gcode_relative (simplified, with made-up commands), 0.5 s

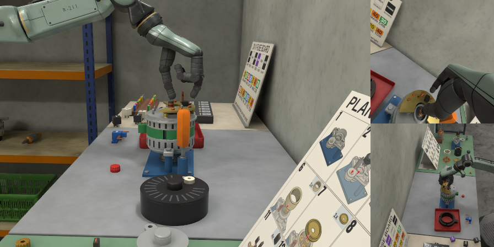R 632 -193 187, 5 -3 -100, 86 -51 6, 20, tips 18 27 150, 21 80 150, 8 52 89, -13 48 79. Base. Camera 238 -950 323, 45 86 -25, 89 -46 2

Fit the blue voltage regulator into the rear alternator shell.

G91 G1 X-18.7 Y52.9 Z33.4 A0.1 B0.9 C18.2 S17.5
M100 (thumb) 1.6 7.1 -1.4
M100 (index) -0.4 2.1 0.0
